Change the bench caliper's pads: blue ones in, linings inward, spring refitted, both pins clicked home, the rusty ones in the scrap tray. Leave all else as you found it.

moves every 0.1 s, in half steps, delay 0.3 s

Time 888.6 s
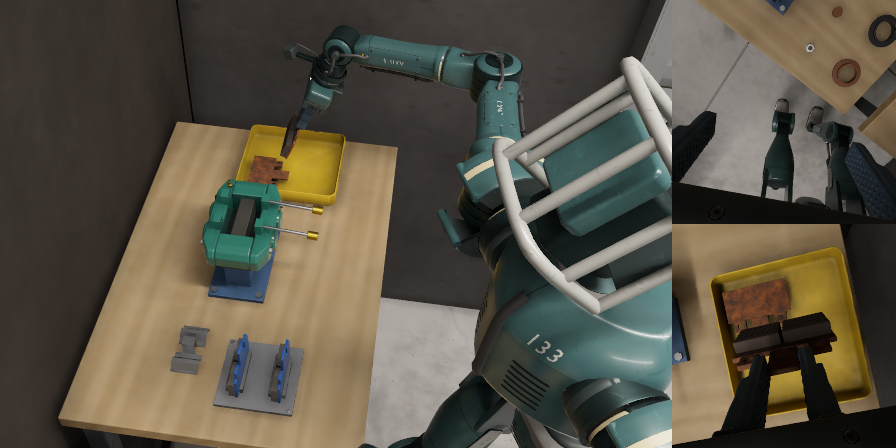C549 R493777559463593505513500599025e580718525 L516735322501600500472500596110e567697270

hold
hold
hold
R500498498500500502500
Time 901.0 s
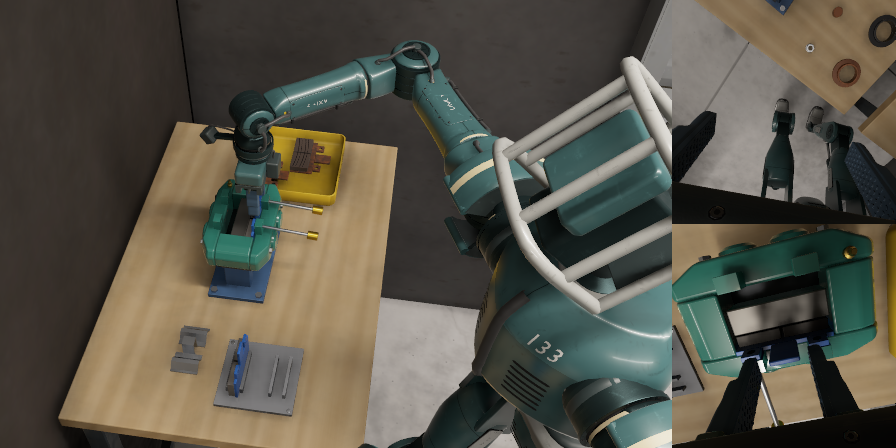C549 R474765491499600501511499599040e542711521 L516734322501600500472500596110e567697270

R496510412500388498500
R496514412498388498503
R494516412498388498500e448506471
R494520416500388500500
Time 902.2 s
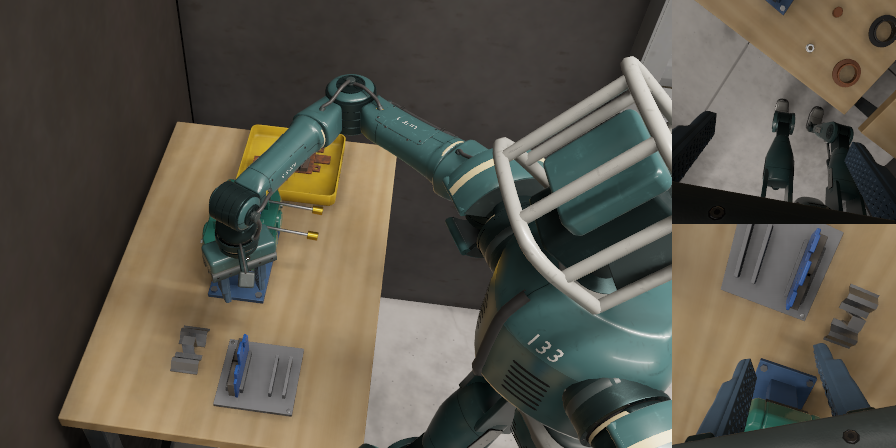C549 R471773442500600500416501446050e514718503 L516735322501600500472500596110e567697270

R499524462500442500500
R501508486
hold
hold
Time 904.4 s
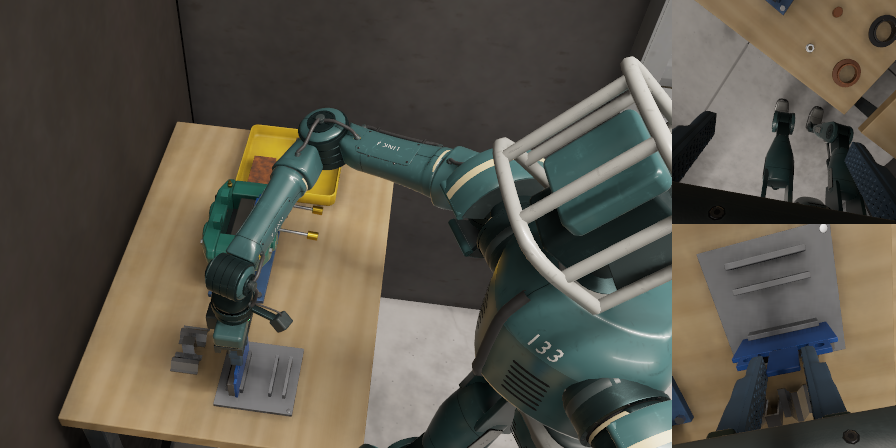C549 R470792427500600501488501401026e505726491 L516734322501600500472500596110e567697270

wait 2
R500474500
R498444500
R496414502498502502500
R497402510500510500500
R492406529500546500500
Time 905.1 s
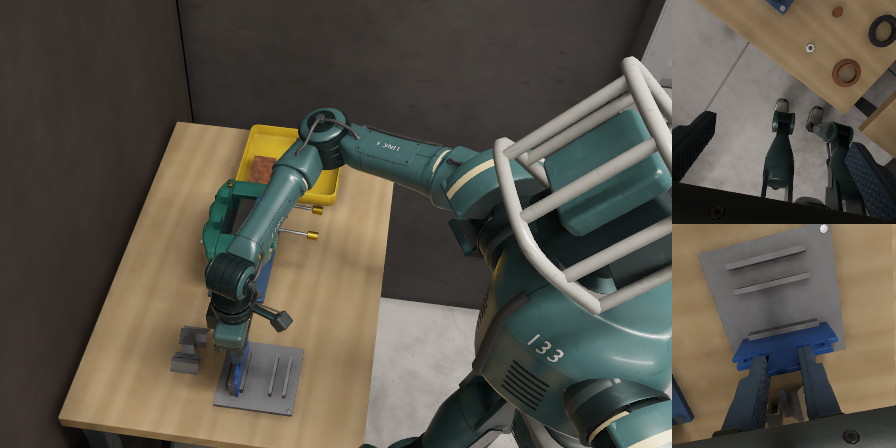C549 R470791427501600501488501401026e505725491 L516735322501600500472500596110e567697270

R487420547498586502500
R486430559498608502500e526470536
R484432563498610502500e528470536
R484434565498610502500e528474532
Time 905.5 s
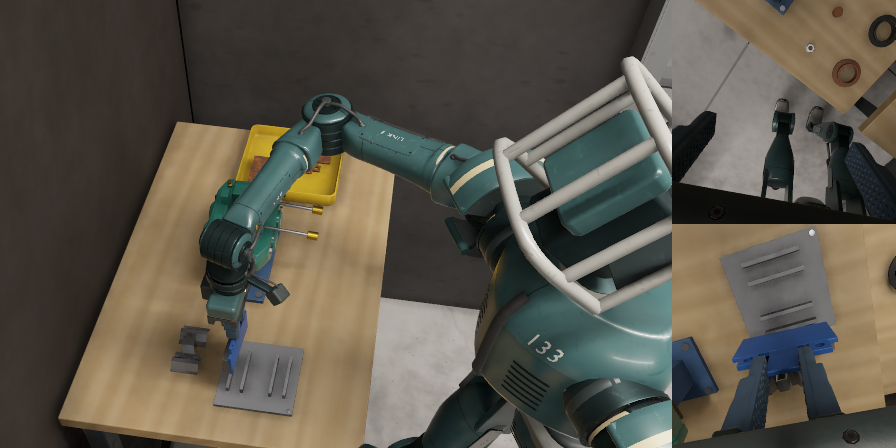C549 R469773430500600500474500403025e506719494 L516735322501600500472500596110e567697270

R484440567498610504500
R485448571500612504500
R485458577502612504500
R485468579502610504500
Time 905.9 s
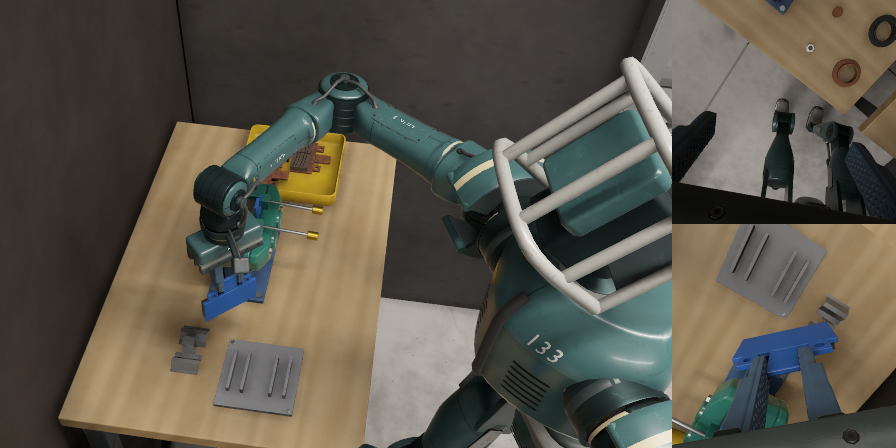C549 R466759443498600499414498449025e512713502 L516735322501600500472500596110e567697270

R489478583502610504500
R492488589502610504500
R492496593502610504500
R492504593502610502500
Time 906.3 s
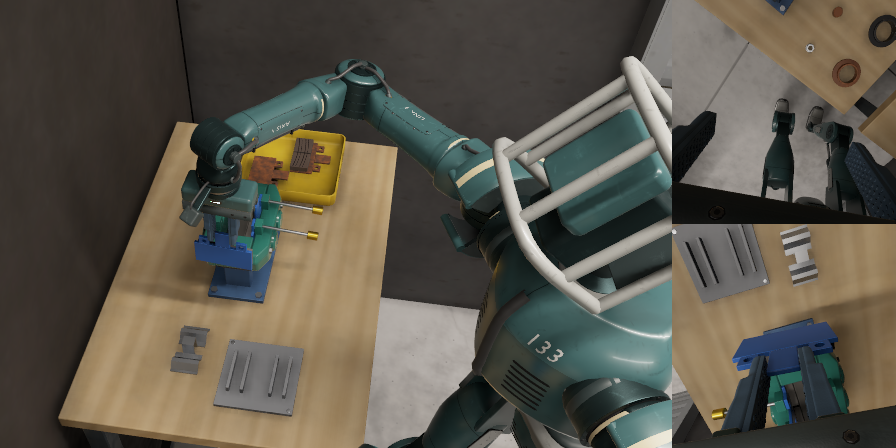C549 R463750458496600502404495527025e518711507 L516735322501600500472500596110e567697270

R492506593504610502500
R494506587504602502500
R497504576504590502500
R499502546502554500500
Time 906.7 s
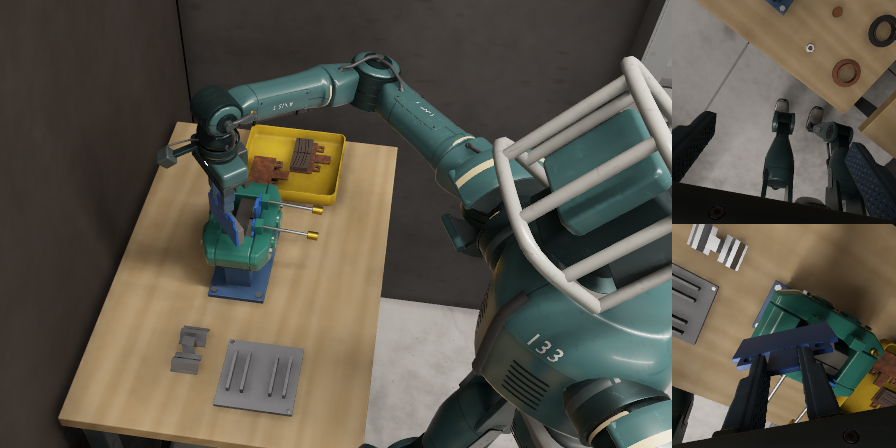C549 R461749477497600506452494587025e524711512 L516734322501600500472500596110e567697270

R499500516502520500500
hold
hold
R502510500500500500500
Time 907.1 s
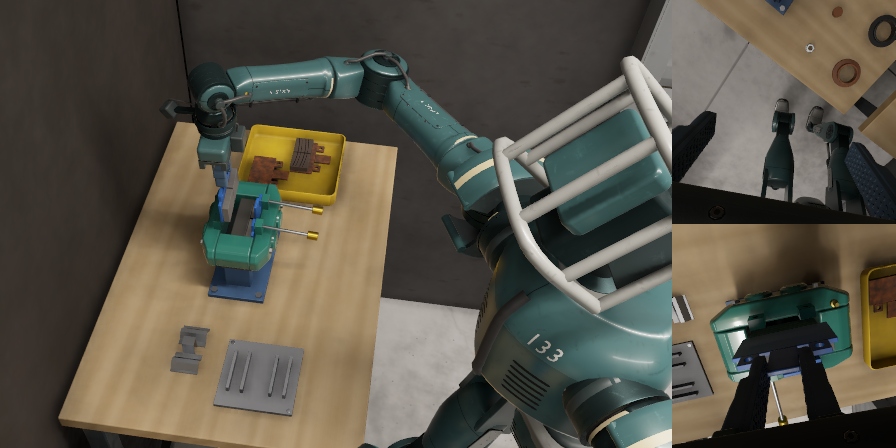C549 R460751493501600508511492599025e528712514 L516734322501600500472500596110e567697270

R502524500500502500500
R500528500
R496524500
R496520500
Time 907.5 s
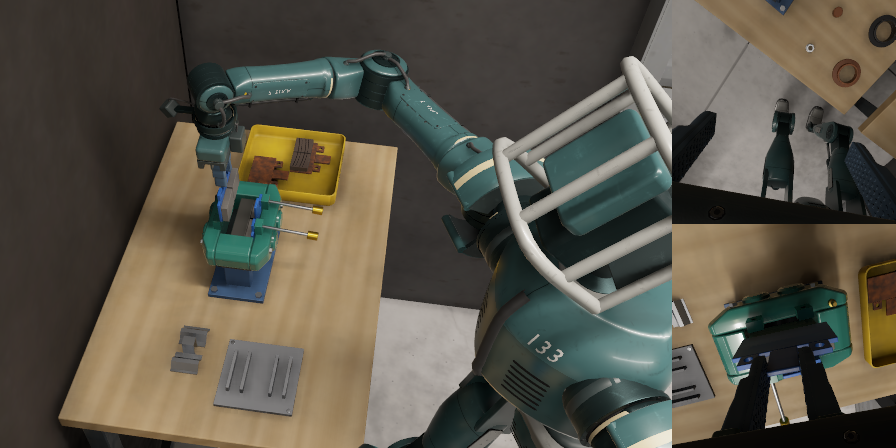C549 R460751493501600509512491599025e528712514 L516734322501600500472500596110e567697270

R496518498
R498512494
R499508492e496496500
R500510496498500500500e500494504
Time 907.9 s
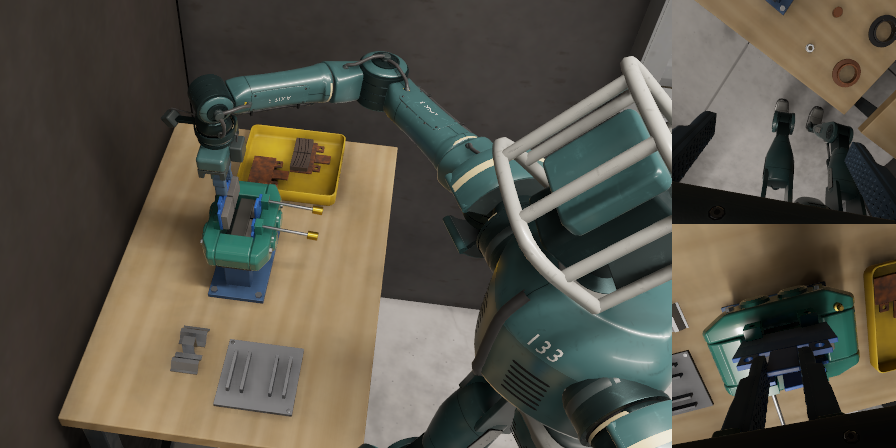C549 R459757493501600509513491599025e528713515 L516735322501600500472500596110e567697270

R500514500494500500500
R502522504490500501500
R502528506488500501500
R502532506488500503500
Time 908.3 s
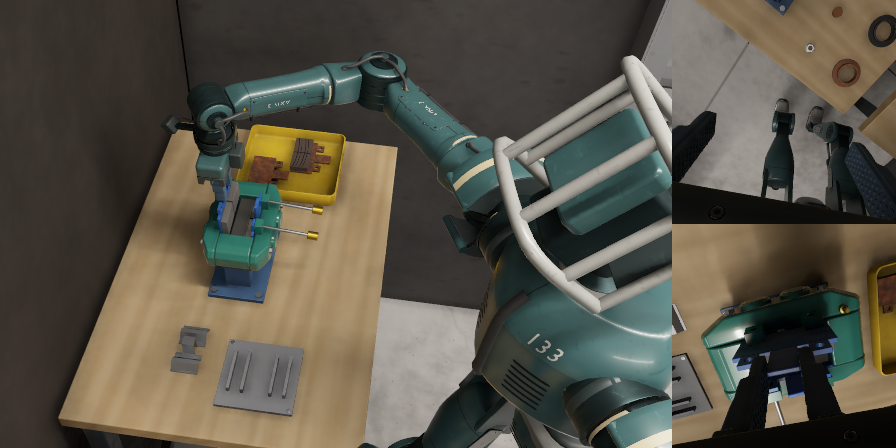C549 R459760492501600509513491599025e528712514 L516734322501600500472500596110e567697270

R502532504492500501500
R502526502496500500500
R502520500
R502510500
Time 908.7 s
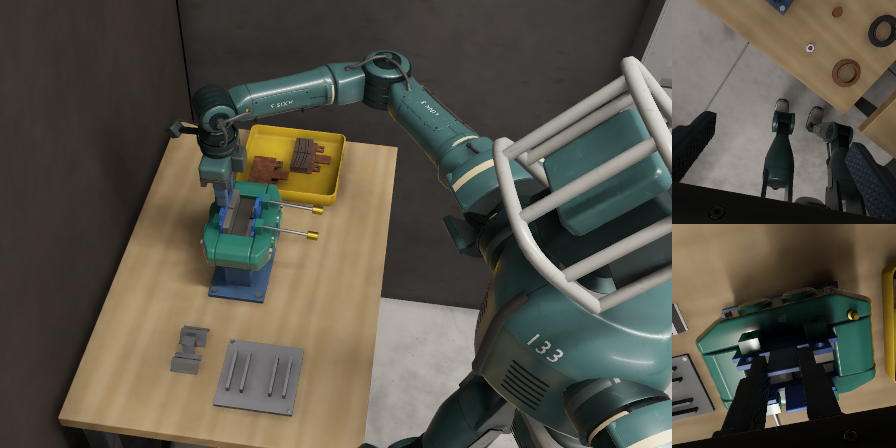C549 R459766494500600502513498599026e530713516 L516734322501600500472500596110e567697270

hold
R500500500
hold
R500500500500500500515
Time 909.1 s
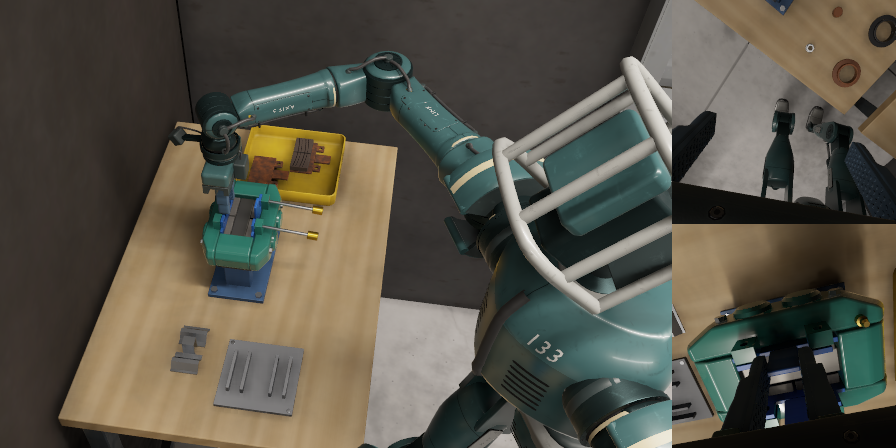C549 R460771494500600500513500599026e531714516 L516734322501600500472500596110e567697270

hold
hold
hold
R500496500
R500470498
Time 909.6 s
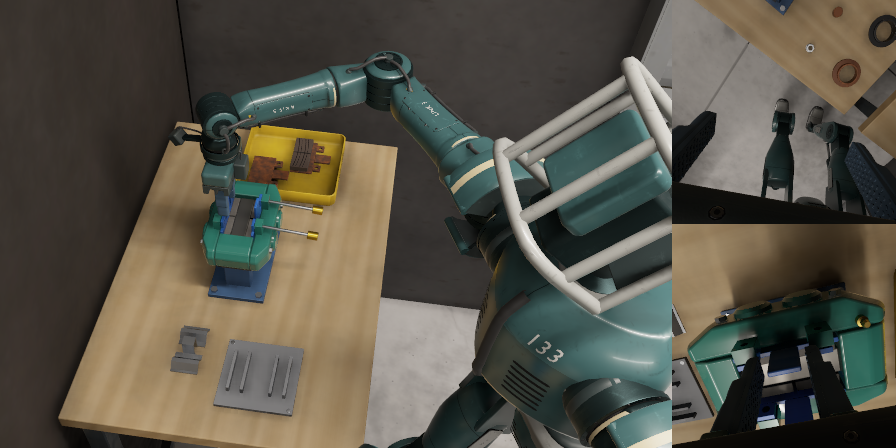C549 R460771494500600500513501599040e531714516 L516735322501600500472500596110e567697270

R495446488
R485454455500500500497
R477480421
R469500402
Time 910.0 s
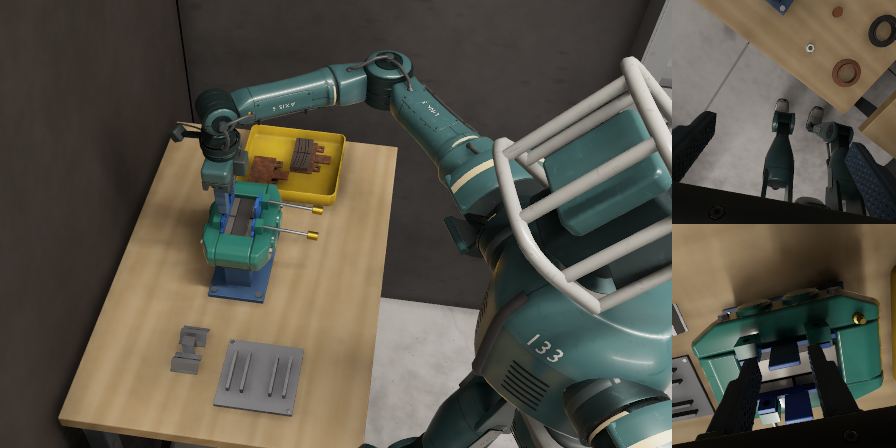C549 R460767493500600500513500599040e531713516 L516735322501600500472500596110e567697270

R469508398
R469512398
R469516400500500500497e445502450
R469526402
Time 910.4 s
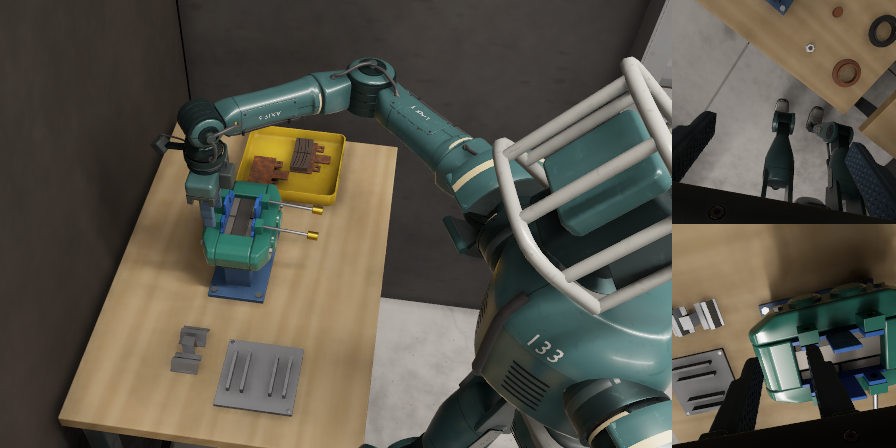C549 R454763477500600500513500599037e523714511 L516735322501600500472500596110e567697270

R472538406
R479558419
R484574433
R491590451
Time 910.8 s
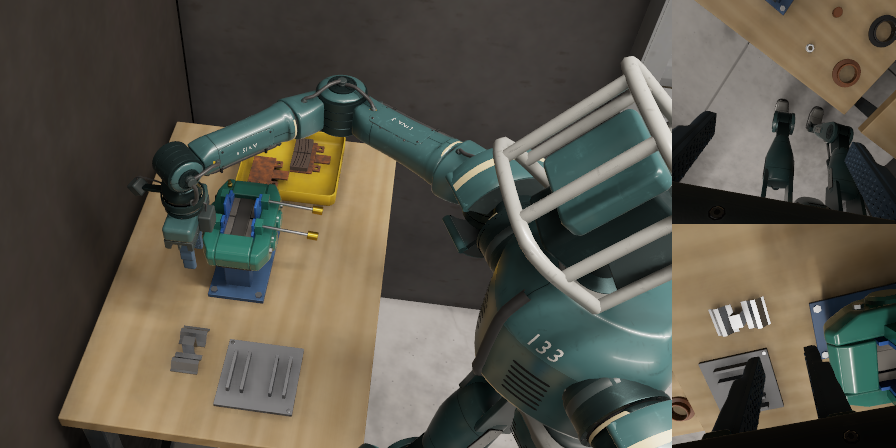C549 R448767456500600500513500599034e511715500 L516734322501600500472500596110e567697270

R494598464
R496590474
R499574480
R499542488
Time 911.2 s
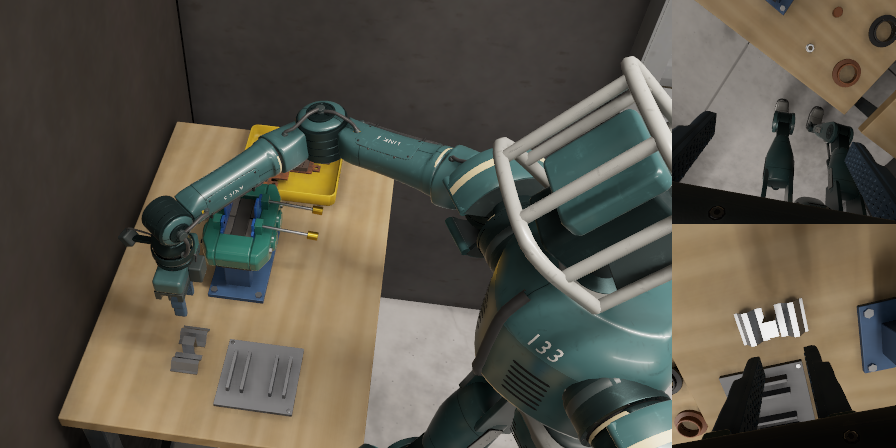C549 R445783444501600500513500599034e504721490 L516735322501600500472500596110e567697270

R500516496
hold
hold
hold
